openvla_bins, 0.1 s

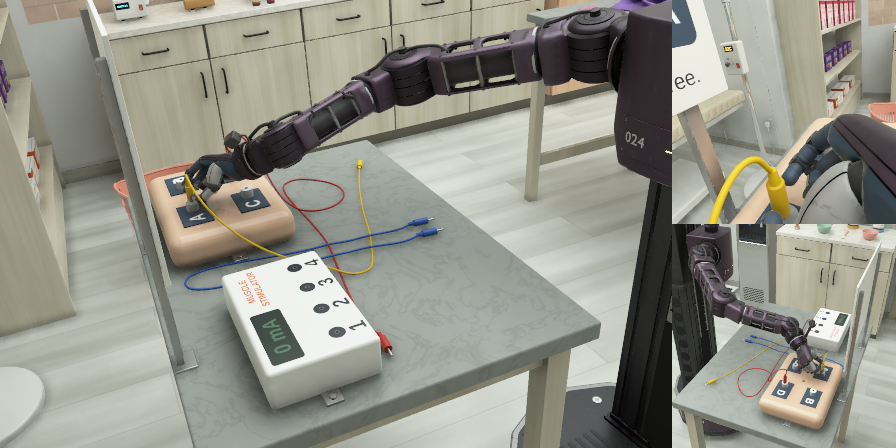R -260 -48 1137, -65 76 2, -52 -47 71, 14, tips 15 19 91, 15 54 92, 5 37 54, -9 36 47, -19 35 43. Base. Camera 582, -9 -87 -49

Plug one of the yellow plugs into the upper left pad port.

128 128 128 128 128 128 40 128 129 128 129 127 129 128 128 129 128 128 128 128 128 128 128 128 128
